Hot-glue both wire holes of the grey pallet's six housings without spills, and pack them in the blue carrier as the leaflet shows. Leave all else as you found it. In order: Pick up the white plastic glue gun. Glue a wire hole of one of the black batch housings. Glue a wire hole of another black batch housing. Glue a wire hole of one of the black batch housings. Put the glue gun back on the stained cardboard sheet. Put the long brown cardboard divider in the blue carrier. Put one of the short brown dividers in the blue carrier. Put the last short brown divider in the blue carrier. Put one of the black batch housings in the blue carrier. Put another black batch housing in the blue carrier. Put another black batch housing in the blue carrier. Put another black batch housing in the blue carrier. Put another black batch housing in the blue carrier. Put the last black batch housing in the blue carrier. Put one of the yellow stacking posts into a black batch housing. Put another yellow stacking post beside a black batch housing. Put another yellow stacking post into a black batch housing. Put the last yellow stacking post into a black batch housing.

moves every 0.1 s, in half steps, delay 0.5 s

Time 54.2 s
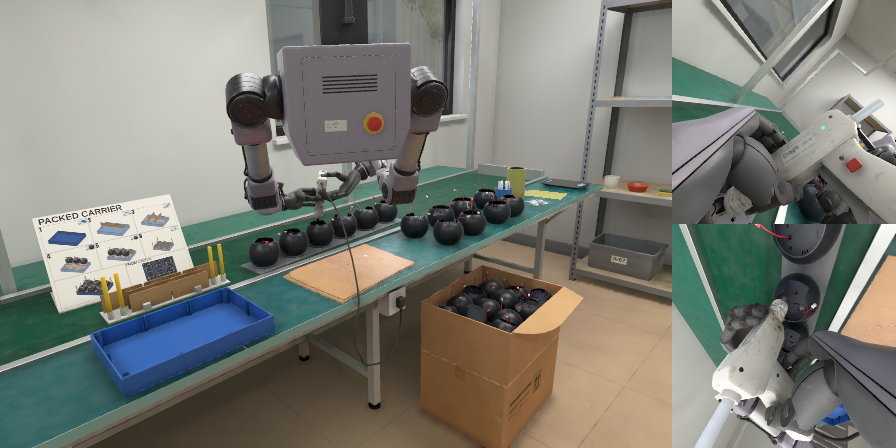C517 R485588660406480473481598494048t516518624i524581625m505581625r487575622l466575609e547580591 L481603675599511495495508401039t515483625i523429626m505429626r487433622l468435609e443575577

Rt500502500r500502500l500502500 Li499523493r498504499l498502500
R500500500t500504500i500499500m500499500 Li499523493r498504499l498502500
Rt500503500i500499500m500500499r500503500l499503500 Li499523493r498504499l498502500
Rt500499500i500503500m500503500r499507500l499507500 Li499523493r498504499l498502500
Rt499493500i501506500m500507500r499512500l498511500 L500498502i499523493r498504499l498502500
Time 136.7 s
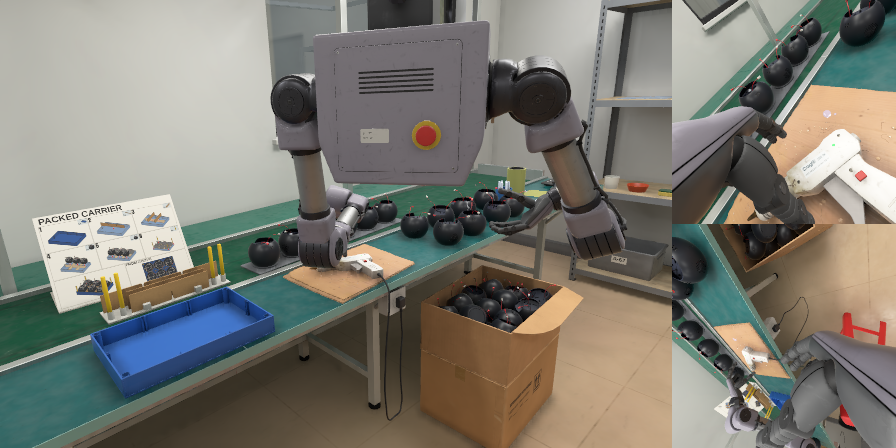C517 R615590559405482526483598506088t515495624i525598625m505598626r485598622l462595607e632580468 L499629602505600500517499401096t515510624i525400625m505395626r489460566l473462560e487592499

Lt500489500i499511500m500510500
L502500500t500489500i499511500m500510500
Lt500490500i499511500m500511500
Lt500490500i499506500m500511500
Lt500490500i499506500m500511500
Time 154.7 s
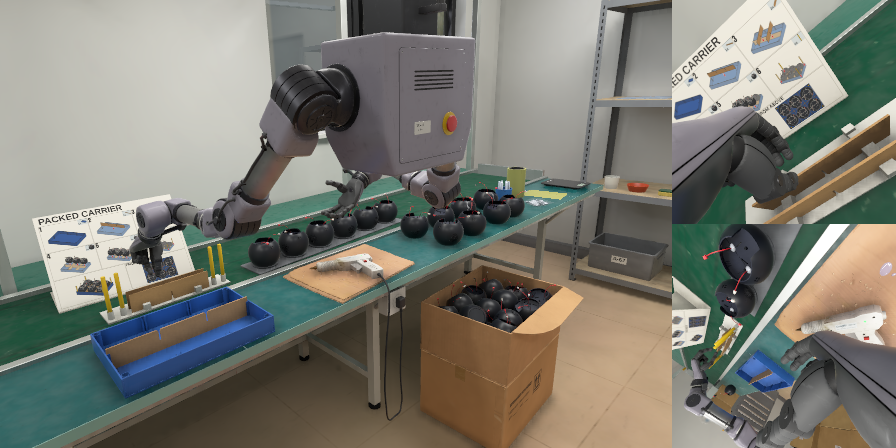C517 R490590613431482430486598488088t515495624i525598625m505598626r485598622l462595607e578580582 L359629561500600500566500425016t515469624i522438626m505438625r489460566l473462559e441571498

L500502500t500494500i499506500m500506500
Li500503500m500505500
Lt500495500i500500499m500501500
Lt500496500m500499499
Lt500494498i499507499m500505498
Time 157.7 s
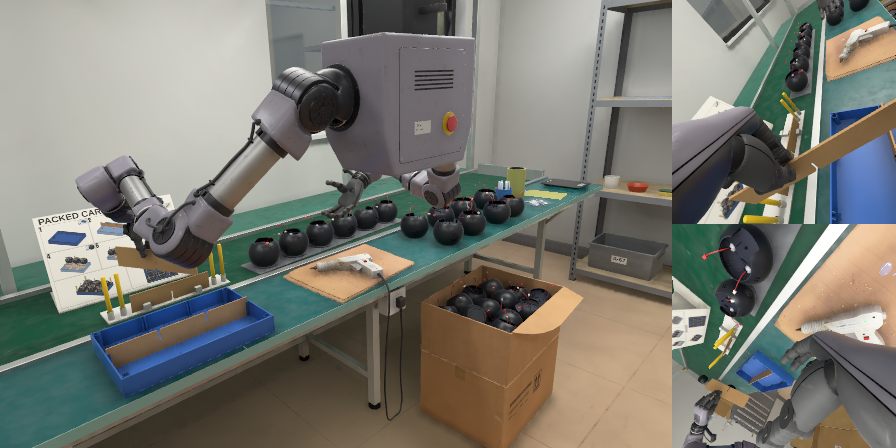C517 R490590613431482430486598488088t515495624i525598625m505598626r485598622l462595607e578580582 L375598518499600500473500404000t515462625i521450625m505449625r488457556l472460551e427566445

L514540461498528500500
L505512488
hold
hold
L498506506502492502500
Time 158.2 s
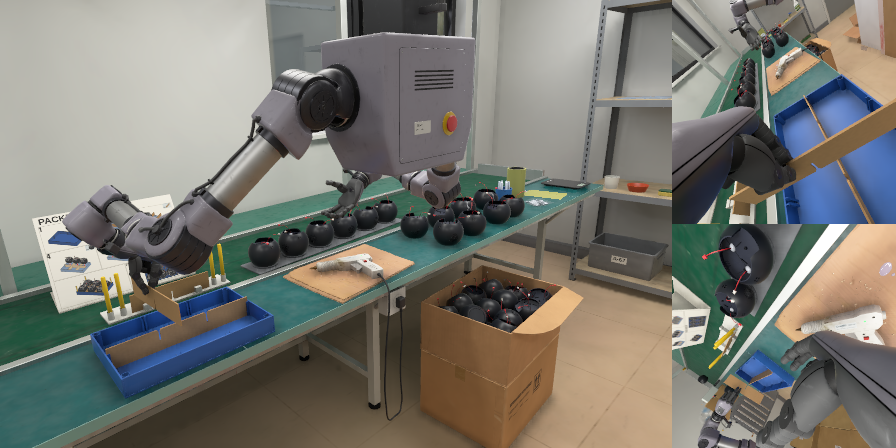C517 R490590613431482430487598488088t515495624i525598625m505598626r485598622l462595607e578580582 L381615501500600501437500422000t515462625i521450625m505449625r488457556l472460551e429565437

L497512510506486502500
L500514506504490502500
L500516502
L500518500
L500518500
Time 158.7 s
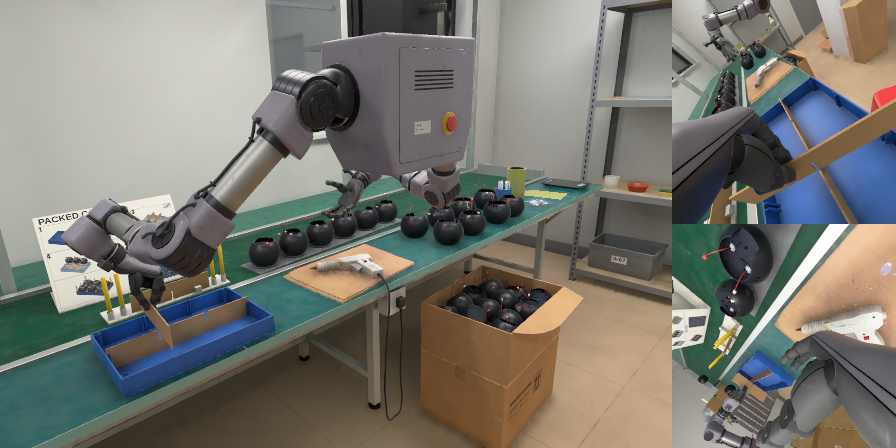C517 R490590613431482430486598488088t515495624i525598625m505598626r485598622l462595607e578580582 L383622494500600500425500434000t515462625i521450625m505449625r488457556l472460551e430566437

L502512498
L504506496
L502506496498500498500
L500510498496500498500
L498510502496500496500
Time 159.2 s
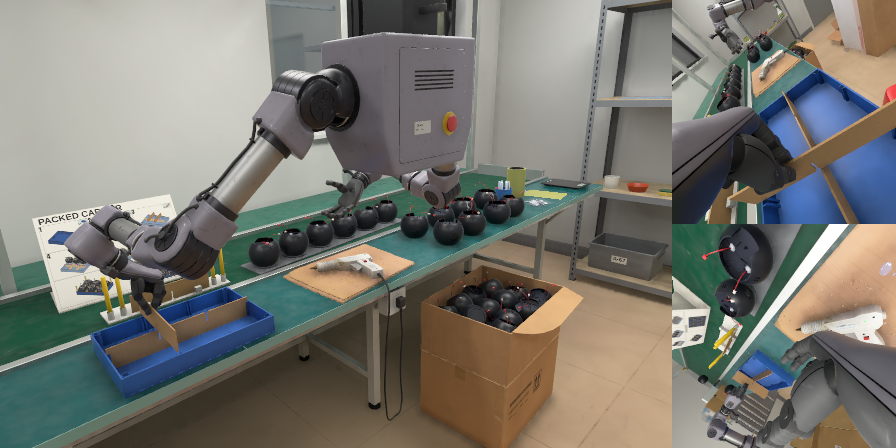C517 R490590613431482430486598488088t515495624i525598625m505598626r485598622l462595607e578580582 L383626495498600502430500429000t515462625i521450625m505449625r488457556l472460551e432567437

L500512502496500496500t504480492i500506497
L498518502
L498524502498500500500
L500526502
L500526502
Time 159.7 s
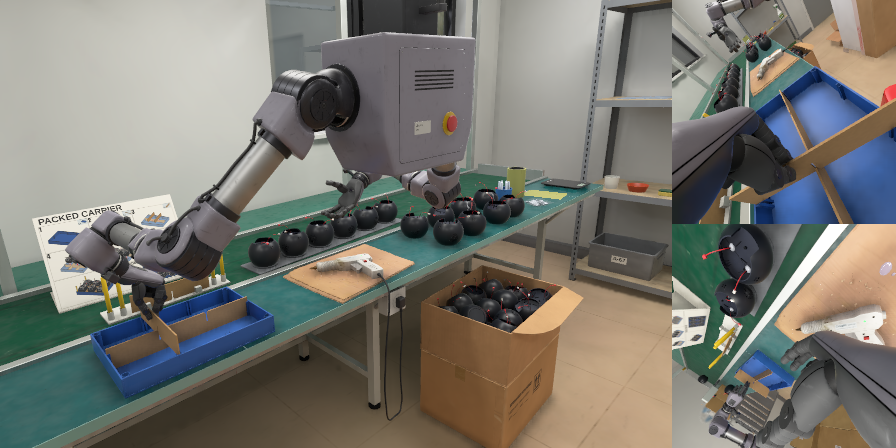C517 R490590612431482430486598488088t515495624i525598625m505598626r485598622l462595607e578580582 L384628494499600501430500429000t515462625i521450625m505449625r488457556l472460551e432568439

L500526500
L500524500
L500516500
hold
hold
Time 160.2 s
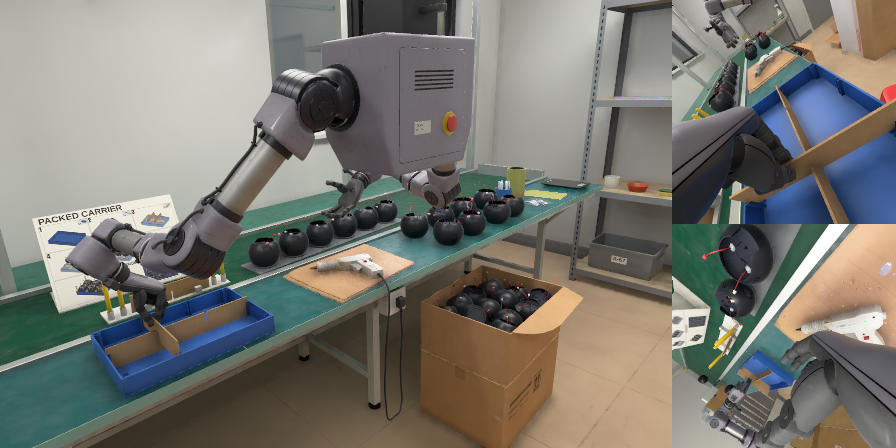C517 R490590613431482430486598488088t515495624i525598625m505598626r485598622l462595607e578580582 L383634495501600499430500429000t515462624i521450625m505448625r488457556l472460551e432571444

Lt503485495i500503499m500504498
Lt501495499i500501500m500501500
Lt500501500i500499500m500499500
hold
L500502500i500499500
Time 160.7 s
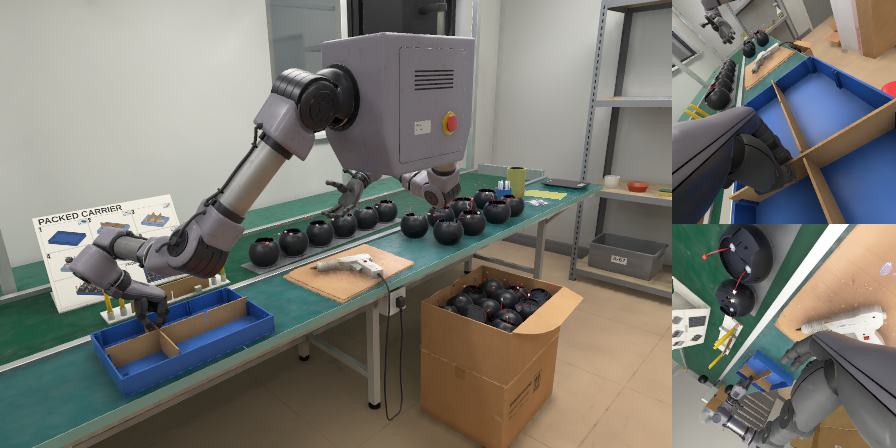C517 R490590612431482430486598488088t515495624i525598625m505598626r485598622l462595607e578580582 L383639495501600499430500429000t515462624i521450625m505448625r488457556l472460551e433572447

Lt500500499m500499500
Lt500502499i500495501m500497500
Lt500506499i501489501m500493500r500501503l500501502
Lt500508500i501487499m500492500r500502506l501502505
Lt500505500i501485499r500502506l501502506
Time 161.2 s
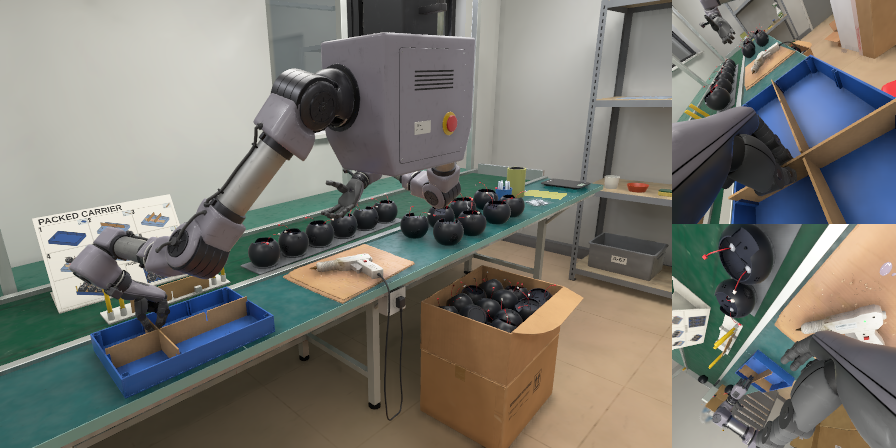C517 R490590613431482430486598488088t515495624i525598625m505598626r485598622l462595607e578580582 L383639495501600499430500429001t515464625i521449626m505447626r488457556l472460551e433572447

Lt500500501i501495499r500501506l500501505
Lt500497500l500501504
Li500503500r500500503
Lt500498500
hold
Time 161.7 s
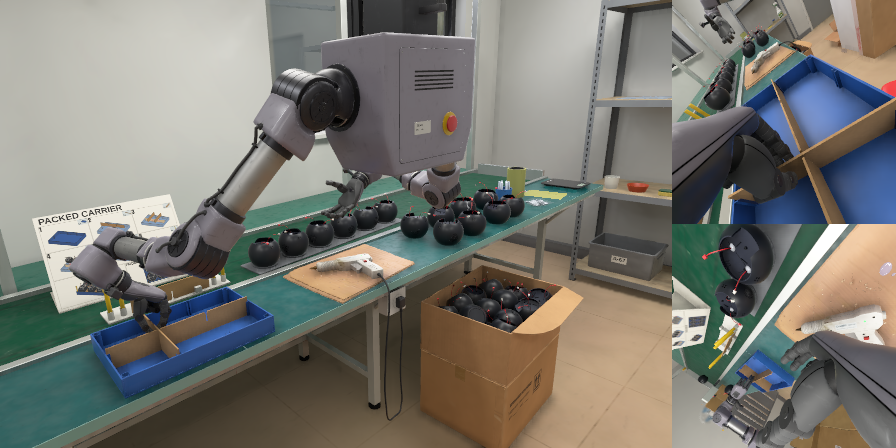C517 R490590613431482430486598488088t515495624i525598625m505598626r485598622l462595607e578580582 L383639495501600499430500429014t515470624i521442626m505441625r488459559l473461553e433572447

hold
hold
L500462502500498500500
L498426508500494500500
L491434523500482500500
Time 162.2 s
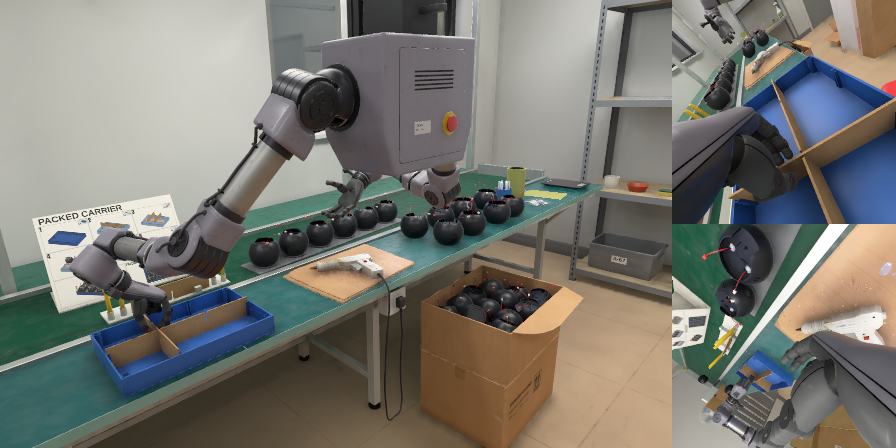C517 R490590613431482430486598488088t515495624i525598625m505598626r485598622l462595607e578580582 L383639495501600499430500429016t515469624i522437625m505438625r489460566l473463559e433572447

L485462547500466500500
L482486567500454498500
L477498577502446500500
L475502581502442502500
L475502581500440502500
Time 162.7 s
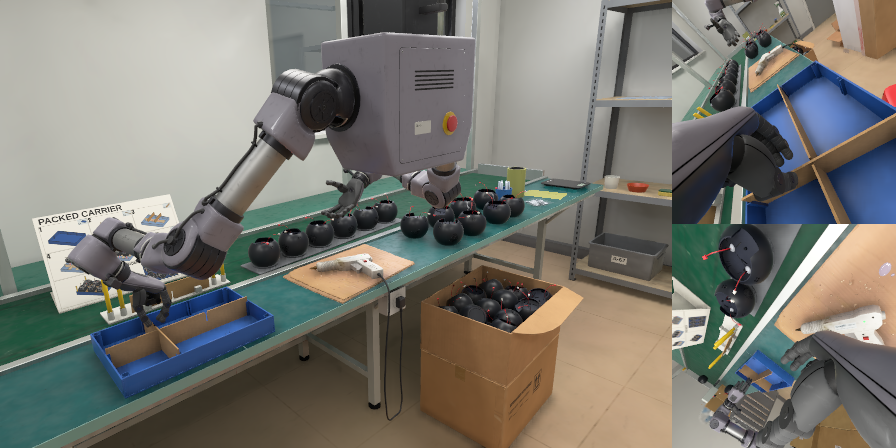C517 R490590613431482430487598488088t515495624i525598625m505598626r485598622l462595607e578580582 L383633495501600499430500428016t515469624i522437625m505438625r489460566l473463559e432570442

L475502581500442502500
L475502581502442502500
L475504581502440502500
L475504583500440502500
L475502585500440504500
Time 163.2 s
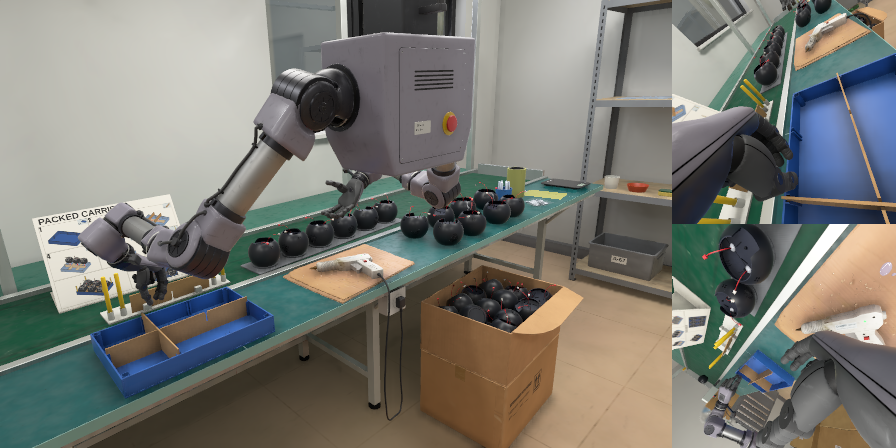C517 R490590612431482430486598488088t515495624i525598625m505598626r485598622l462595607e578580582 L377626513501600499469500405016t515469624i522437625m505438625r489460566l473463559e434573448

L475502583498440504500
L477504581498440502500
L477504577500446504500
L487502549500466504500
L497500518
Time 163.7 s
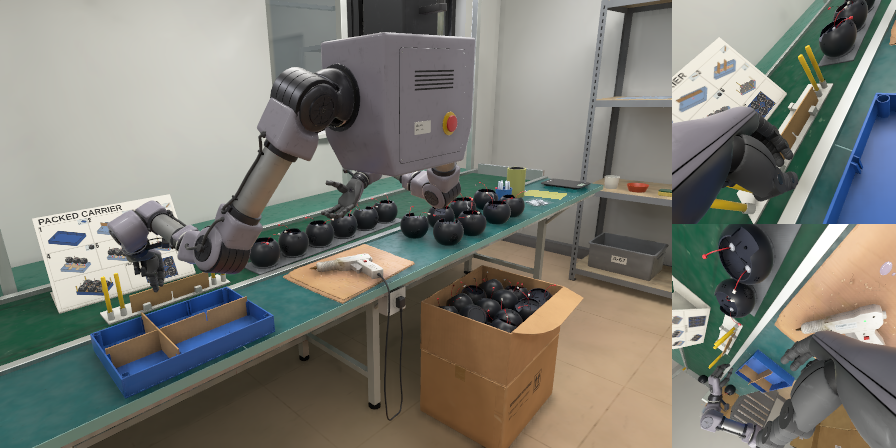C517 R490590612431482430486598488088t515495624i525598625m505598626r485598622l462595607e578580582 L370627535502600500524500403016t515469624i522437625m505438625r489460566l473463559e440579467

hold
L500502498
hold
hold
hold
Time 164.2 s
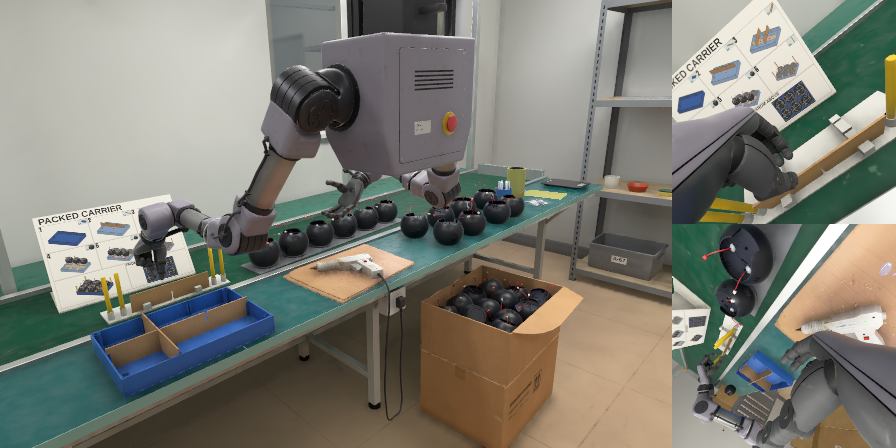C517 R490590613430482430486598488088t515495624i525598625m505598626r485598622l462595607e578580582 L365627555501600501566500425016t515469624i522437625m505438625r489460566l473463559e445577489

L500502500
hold
hold
hold
L500518502
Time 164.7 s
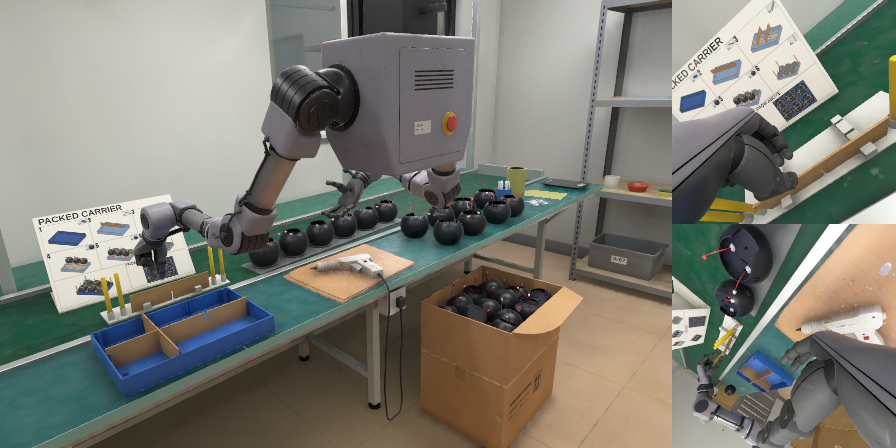C517 R490590613431482430486598488088t515495624i525598625m505598626r485598622l462595607e578580582 L365627555500600500566500425016t515469624i522437625m505438625r489460566l473463559e446578490

L500536502500498500500
L500540502
L500538500t500498500i500502500m500502500
L500532500t500495500i500505500m500505500
L500522500t500495500m500505500
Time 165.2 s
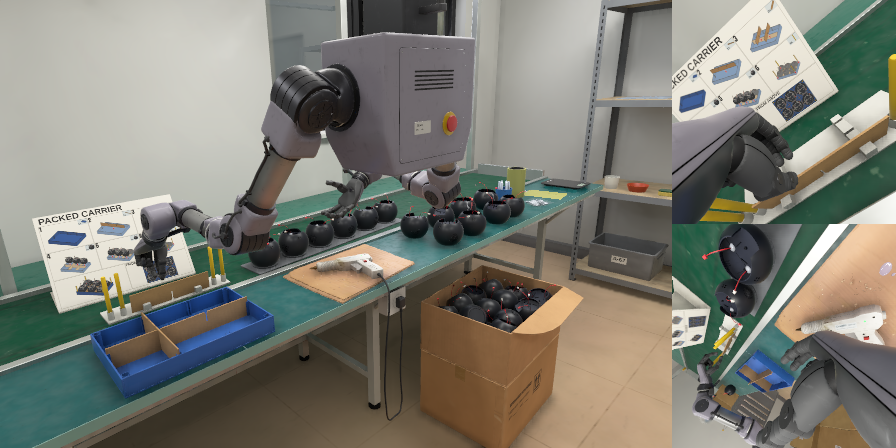C517 R490590613431482430486598488088t515495624i525598625m505598626r485598622l462595607e578580582 L365628555500600500566500425016t515469624i522437625m505438625r489460566l473463559e446578490

L500510500t500495500i500505500m500505500
Lt500495500i500505500m500505500
Lt500495500i500505500m500505500
Li500505500m500502500
Lt501494498i500503499m500503498
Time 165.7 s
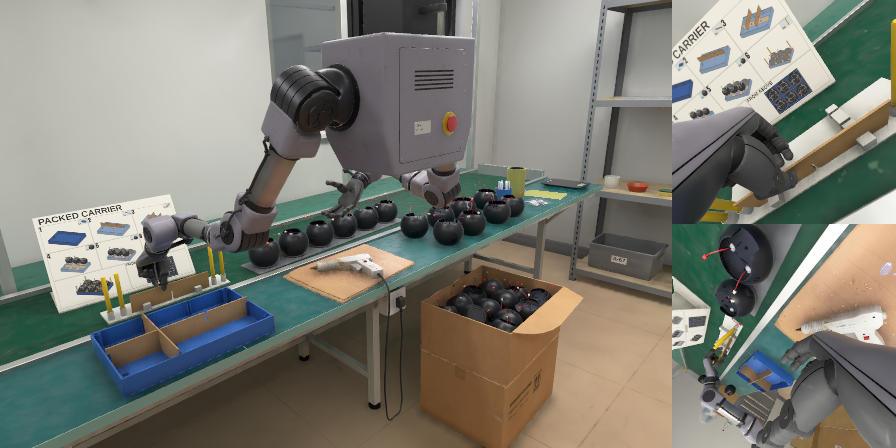C517 R490590613431482430486598488088t515495624i525598625m505598626r485598622l462595607e578580582 L364637555500600500567500426013t515467624i522439625m505439625r489460566l473463559e446577492

Lt502487495i500505497m500506496r500500497l500500498
L500500500t502482492i499507496m500508495
L500490500t502484493r500500497l500500497
L500476500t502484494i499509497m500509496r500500497
L498444500l500500498
